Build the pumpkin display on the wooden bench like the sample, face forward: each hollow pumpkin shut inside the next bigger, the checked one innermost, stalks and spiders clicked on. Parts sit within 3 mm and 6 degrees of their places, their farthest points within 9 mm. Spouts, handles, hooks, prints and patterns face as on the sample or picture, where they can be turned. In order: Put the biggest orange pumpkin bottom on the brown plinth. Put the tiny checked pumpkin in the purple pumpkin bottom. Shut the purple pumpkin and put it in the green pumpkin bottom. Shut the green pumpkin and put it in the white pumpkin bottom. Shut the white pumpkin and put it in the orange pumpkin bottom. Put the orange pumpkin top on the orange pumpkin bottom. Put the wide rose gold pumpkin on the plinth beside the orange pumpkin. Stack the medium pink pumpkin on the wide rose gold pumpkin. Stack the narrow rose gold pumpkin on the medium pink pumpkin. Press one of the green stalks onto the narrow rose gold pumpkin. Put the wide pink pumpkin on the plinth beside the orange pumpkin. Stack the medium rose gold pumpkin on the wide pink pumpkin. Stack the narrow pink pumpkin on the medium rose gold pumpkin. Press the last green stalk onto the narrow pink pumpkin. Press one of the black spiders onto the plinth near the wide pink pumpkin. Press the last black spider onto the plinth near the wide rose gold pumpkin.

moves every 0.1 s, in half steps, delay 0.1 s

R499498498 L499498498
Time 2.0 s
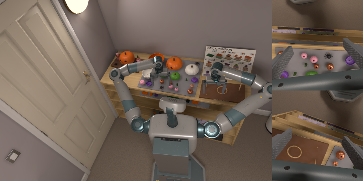C550 R587830486500600500401500517128e655778438 L489826520500600500401500517128e405772511

B501501503
B504503513
B508506526
B512509539
B516512550
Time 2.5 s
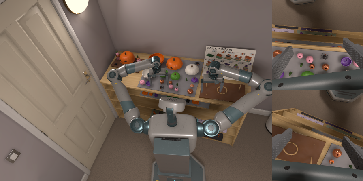C550 R582830492499600500401499512128e652778445 L482826522500600500401500512128e400772509

B519515560
B522517569
B523519575
B524520579
B524520580
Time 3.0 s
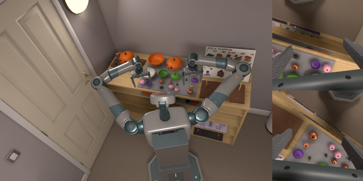C550 R548830521500600500401500489128e630778488 L444826526500600500401500488128e370772496

B524520580
L499498496 B523519577
B522518571
B519516563
B516513554
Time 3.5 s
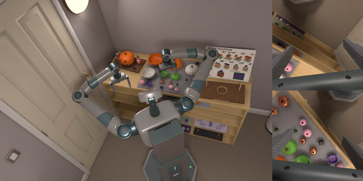C550 R501830542500600500407500462128e589778534 L400826519500600500408500462128e337772469

B513510543
B510507531
B506504518
hold
hold
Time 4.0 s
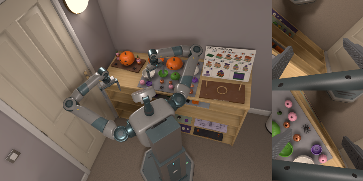C550 R480830547500600500413500451128e564778552 L382826512501600500413500451128e323772452

hold
hold
hold
hold
hold
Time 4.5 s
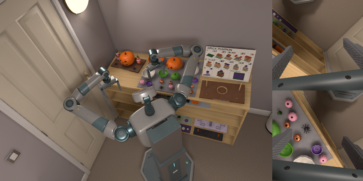C550 R481830547500600500413500451128e564778552 L382826512500600500413500451128e323772452

hold
R505504521501506502500
R508510549500514503500
R514520584501524504500
R517528606499532506500
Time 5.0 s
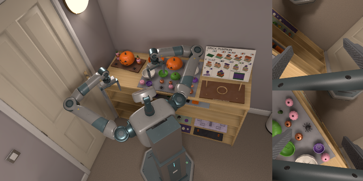C550 R481831552499600500410499455128e565779552 L382826512500600500413500451128e323772452

R521532621502536506500e517532500
R522536625502536506460e511530502
R523536627502538506460e505526504
R521538628502536506460e497522507
R521540628502536506460
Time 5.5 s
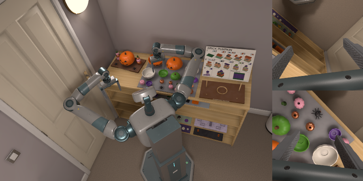C550 R485839578495600499402495480080e568786552 L383826512500600500413500451128e323772452

R520544626505536506460
R522546625505536506475
R520548624505536506500
R520550624502536506500
R519554622502536506500
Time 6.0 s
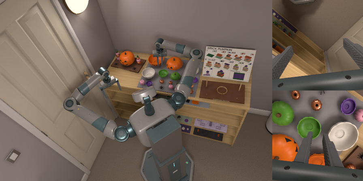C550 R490849605490599502401490506026e566791554 L383826512500600500413500451128e323772452

R516556621502536506500
R518558620504536505500
R518560620504534505500e437524529
R518560618504534505500
R515556610504532505500
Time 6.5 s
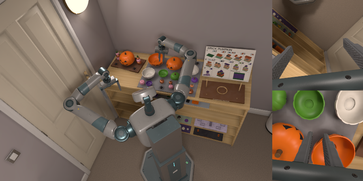C550 R493860629487599504405487529026e556797560 L383826512500600500413500451128e323772452

R514550598504528505500
R509538577505522504500
R507526554504516502500
R502514530504510502500
hold
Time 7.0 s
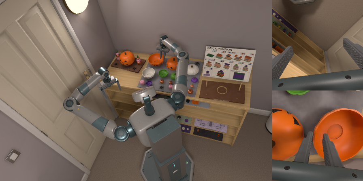C550 R497872650485599507414483547026e541803565 L383826512500600500413500451128e323772452

hold
hold
hold
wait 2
R498494494
R497492492
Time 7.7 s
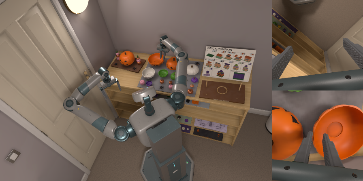C550 R497872651485598508414482548026e540804566 L383826512500600500413500451128e323772452

hold
hold
hold
R500500497
R504520495500502500500
R508540494
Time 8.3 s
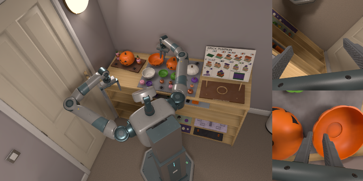C550 R496872650485598509414482548026e540803565 L383826512500600500413500451128e323772452

R508550494
R506544495
R502528496
hold
hold
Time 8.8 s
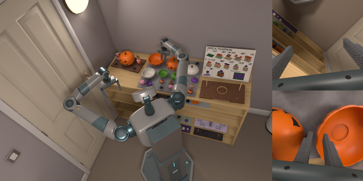C550 R498881650485598508415482549026e541808565 L383826512500600500413500451128e323772452

hold
R499498496502502499474
hold
hold
R500496497500500500500
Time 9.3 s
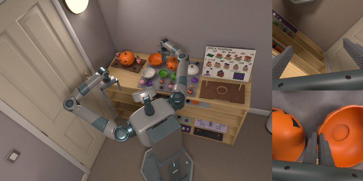C550 R498881650485598509415483550005e542808565 L383826512500600500413500451128e323772452

hold
hold
hold
R499476496
R505454489
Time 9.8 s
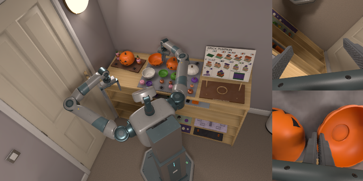C550 R498881650485598509415483550005e542808565 L383826512500600500413500451128e323772452

R521436475500502500500
R543428454500504500500
R566428435500506500500
R579428421501506502500
R587432412500508503500e618474444
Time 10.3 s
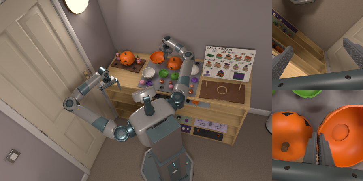C550 R506868643486599510416483552005e553802562 L383826512500600500413500451128e323772452

R590436410498508501500e613478435
R594442408498508501500
R594450405498508501500
R597462402498508501500
R599470401498508501500
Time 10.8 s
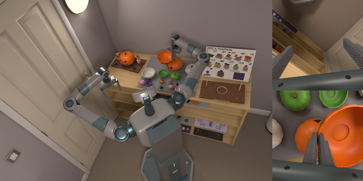C550 R525857624486598511419483557005e579798547 L382826512500600500413500451128e323772452

R600478400498508501500
R600480400498508501500
R600484400498508501500
R600484400500508500500
R600486400500508500500
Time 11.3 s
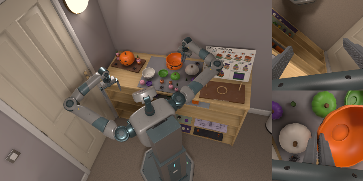C550 R547853604486598511423482561005e599804528 L383826512500600500413500451128e323772452

R603484401499508498500
R603484401497508500500e550544405
R602484402498510501500e545548406
R600486400498510501500e540550405
R600486400500508500500e536542400
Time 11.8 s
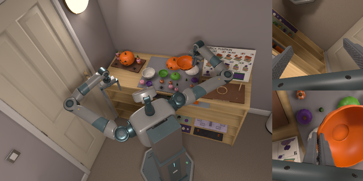C550 R567850586487598512427483566005e613813507 L383826512500600500413500451128e323772452

R602486399500508500500e532522398
R602486399500508500500e533496385
R602486399500508500500e529474380
R600484400500508500500e525456374
R602482402500510500500e519440370
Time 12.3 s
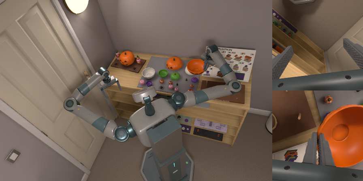C550 R591848563488598513431482570005e621818483 L383826512500600500413500451128e323772452

R602484402500510500500e509426365 Le502500503
R602486402500510500500e502434373
R600488403502508499500
R598508404502508499500
R594532408500508500500
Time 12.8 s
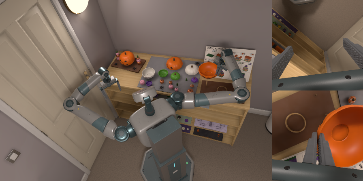C550 R611846545488598513436482575005e623805455 L383826512500600500413500451128e323772452

R583562417499508498500e489530419
R572584428499508498500e487540431 Le501504502
R555596443e487550445
R540596456500504500500e489542458
R526580471e492534471
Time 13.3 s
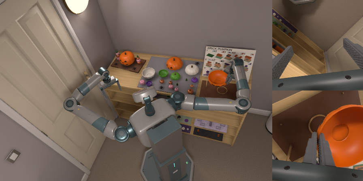C550 R629861527490599513440483578005e621811438 L383826512500600500413500451128e323772452

R518560480e494524482
R509532489e497516492
hold
hold
hold
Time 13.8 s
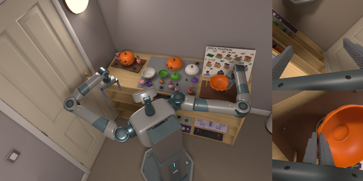C550 R632872524490599513441483579005e619816433 L383826512500600500413500451128e323772452

hold
R509496481
R518496467
R525502460503502500500
R521510465
R514522475
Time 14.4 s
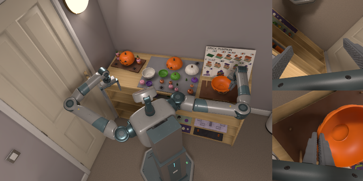C550 R635872521490599514441483579005e618816430 L383826512500600500413500451128e323772452

R507528485500500500500
R503530493e498516497
R500524497e498520501
R499514498
hold
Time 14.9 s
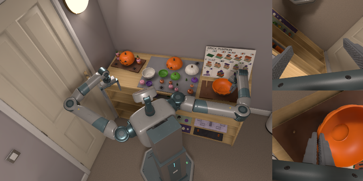C550 R637878518490599514441483579005e617819428 L383826512500600500413500451128e323772453

hold
hold
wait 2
R499498496500500500517
hold
hold
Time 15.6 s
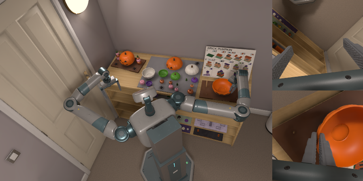C550 R637878518490598514441483579007e617820428 L383826512500600500413500451128e323772453

R499498498
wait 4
R500500497
hold
hold
hold
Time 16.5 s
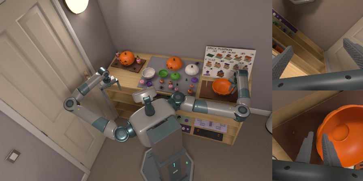C550 R637879518490599514441483579022e617820428 L383826512500600500413500451128e323772453

R499476498
R497454500
R483442507499506498500
R466448515497512500500
R444460528497520500500e508478521
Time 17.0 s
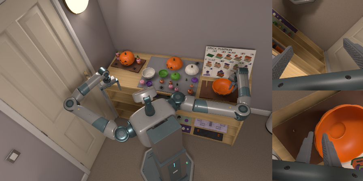C550 R636872519490599514442483580022e618817428 L383826512500600500413500451128e323772453

R428468537496526501500e509486526
R410472546494532499500e512486541
R399472551493536500500
R389474555493538500500
R386472558493540500500
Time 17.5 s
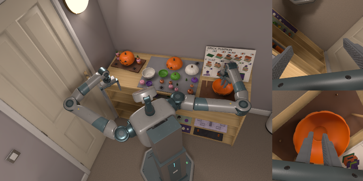C550 R619866528494599511461487591022e620812435 L383826512500600500413500451128e323772453

R385474559493542500500e516474590
R385474559493542500500e513478604
R385482559493542500500e511486608
R385492559493542500500
R385514556493542500500
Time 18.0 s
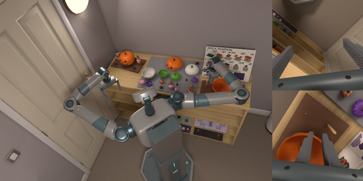C550 R594861541498600507490493599022e623806454 L383826512500600500413500451128e323772453

R388536554494540499500
R394554552496538501500
R400564550496536501500e486510614
R410566546496532501500
R419560539496528501500
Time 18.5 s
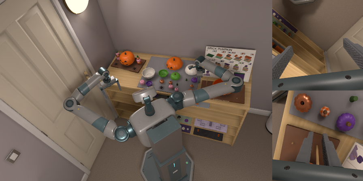C550 R571871552500600502518498598022e622804479 L383826512500600500413500451128e323772452

R437548529497522500500
R455534520498516501500
R474516509
R488506504500504500500
hold
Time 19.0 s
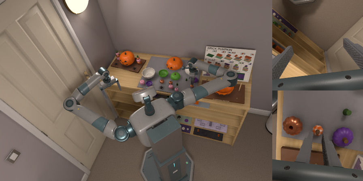C550 R560880558500600500531500595022e618806495 L382826512500600500413500451128e323772452

hold
hold
R498516497
R498534497501498502500
R498544497
R499538498
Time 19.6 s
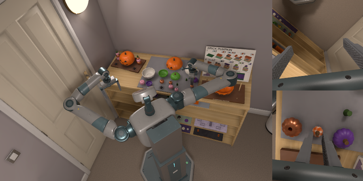C550 R560882558500600500532500595022e617806496 L383826512500600500413500451128e323772452

R499524498
hold
hold
hold
R499496496500500500487
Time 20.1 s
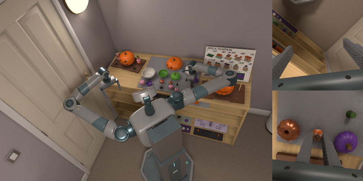C550 R560888558500600500531500595022e617806496 L383826512500600500413500451128e323772452

hold
hold
R499498498
hold
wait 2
R499478498
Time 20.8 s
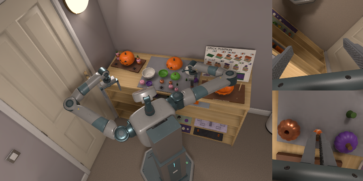C550 R560888558500600500531500595010e617806496 L383826512500600500413500451128e323772452

R494462499
R474454504
R450460509
R417466518
R395470522
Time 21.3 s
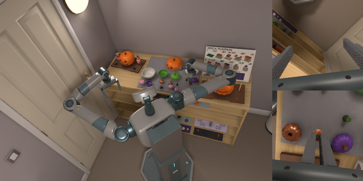C550 R555881559499600500531500595010e616806499 L383826512500600500413500451128e323772452

R378474526
R374476527
R372478528
R370480528
R370482528
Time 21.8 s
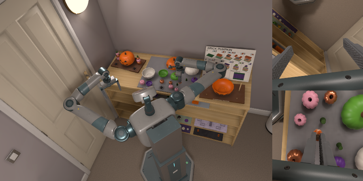C550 R529876565500600500531500595010e605809521 L383826512500600500413500451128e323772452

R368486529
R368488529e396506605 Le501504502
R370492528
R370494528
R371498529
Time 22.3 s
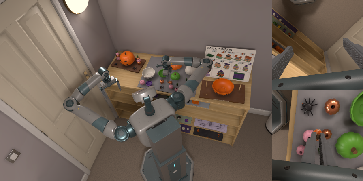C550 R501874572500600500531500595010e584811544 L383826512500600500413500451128e323772452

R371502529
R370504528
R370504528
R372504528
R384504524e383502543
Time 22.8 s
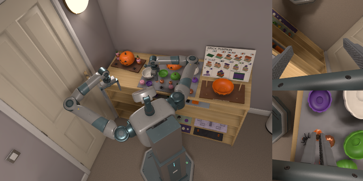C550 R474875578500600499531501595010e559813559 L383826512500600500413500451128e323772452

R399504521
R425506515
R448510510
R472508506
hold
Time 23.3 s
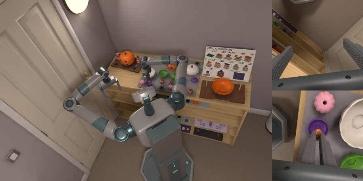C550 R455877582500600500531500595010e540814566 L382826512500600500413500451128e323772452

hold
hold
R500516497
R500534500
R502544499
R500538500
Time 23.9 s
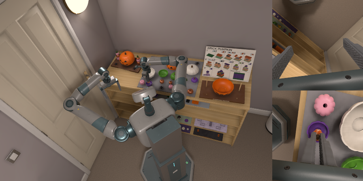C550 R454880583500600500531500595010e538815566 L382826512500600500413500451128e323772452

R500530497
R500524497
R500514497
hold
hold
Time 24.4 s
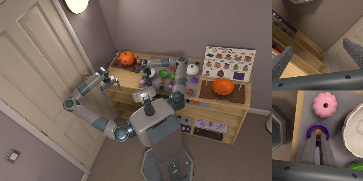C550 R455887583500600500531500595010e538819566 L382826512500600500413500451128e323772452

hold
R499498498500500500512
hold
hold
R500498497
hold
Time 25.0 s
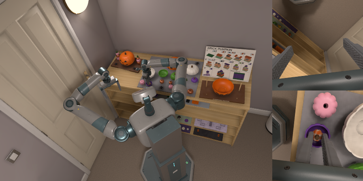C550 R454887583500600500531500595022e538819566 L382826512500600500413500451128e323772452

hold
R502478499
R506458498
R526448496
R553454494
R586464492
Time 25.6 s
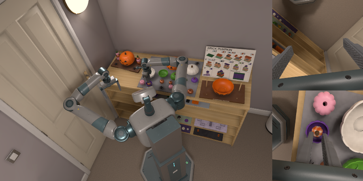C550 R457881583500600500531500595022e539817566 L382826512500600500413500451128e323772452

R609472493
R627476492e611484459
R636478490499500498508e615484451
R638480489e615486444
R639484488e615488437
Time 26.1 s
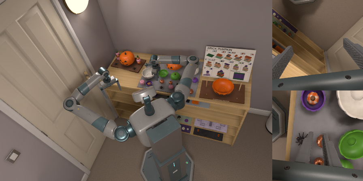C550 R481875582499600500531500595030e560813559 L383826512500600500413500451128e323772452

R641486490
R641488490
R639492488
R639494488
R639500488
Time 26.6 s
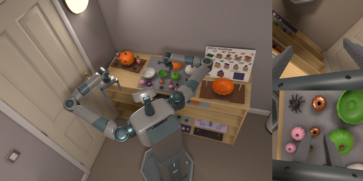C550 R511873580499600500531500595030e585811543 L383826512500600500413500451128e323772452

R641502490502500499500
R641504490
R641506490
R638510489
R636512490
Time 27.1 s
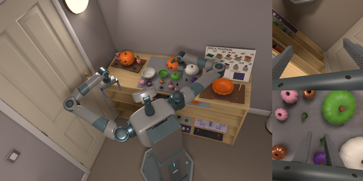C550 R541875579499600500531500595030e603810523 L383826512500600500413500451128e323772452

R629514491
R616514490
R593510492
R567506494
R538502495
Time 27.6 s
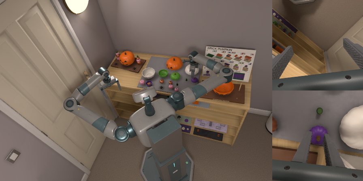C550 R566878577499600500531500595030e613807507 L383826512500600500413500451128e323772452

hold
hold
hold
R499518498
R499538498
R499548498
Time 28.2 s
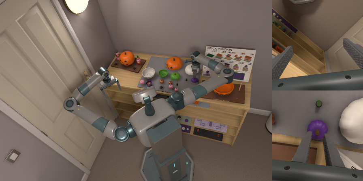C550 R570878577500600500531500595030e614807504 L382826512500600500413500451128e323772452

R499542498
R499526498
hold
hold
hold
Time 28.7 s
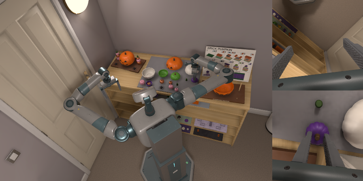C550 R570887577500600500531500595030e614807505 L383826512500600500413500451128e323772452

R500496497500500500470
hold
hold
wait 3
R496476498
R489454498
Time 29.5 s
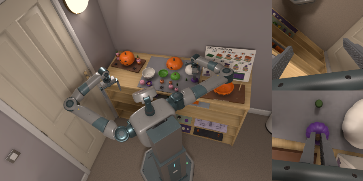C550 R570887577500600500531500595012e614807505 L383826512500600500413500451128e323772452

R464438499
R436438500
R410452501
R396464503499502498500
R383476506
